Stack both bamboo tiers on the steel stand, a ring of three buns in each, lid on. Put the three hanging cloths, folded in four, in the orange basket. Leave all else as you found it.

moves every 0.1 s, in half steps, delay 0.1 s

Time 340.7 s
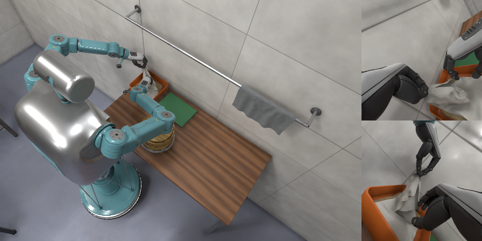C560 R469823495516591538535459584031t515524624i522570626m504570626e497771400 L460806520527596507407527477000t516456622i521448624m504446625e356750501

R495506510510514497500
R491504511508514498500e471510518
R489504513506512498500
R487504515504510498500
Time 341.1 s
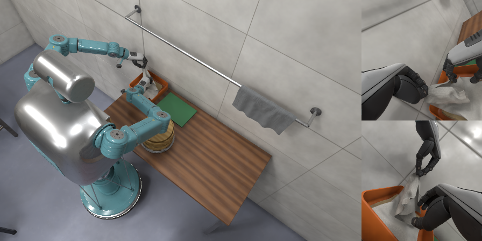C560 R468824497521588542542453578031t515524624i522570626m504570626e491773403 L460806520527596507407527477000t516456622i521448624m504446625e356750501

R487504515502510498500
R485502515502510498500
R483504515502510498500
R483504515502508500500
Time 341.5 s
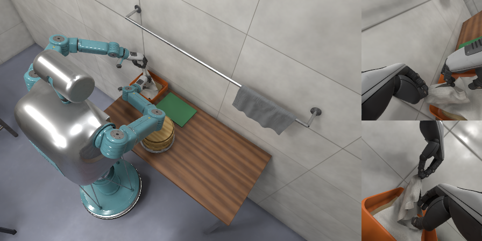C560 R465825501526587541547451573031t515524624i522570626m504570626e484775407 L460806520527596507407527477000t516456622i521448624m504446625e356750501

R485500513502508500500
R487500511502506500500e470512506
R491500509500504498500e476514501
R496502502
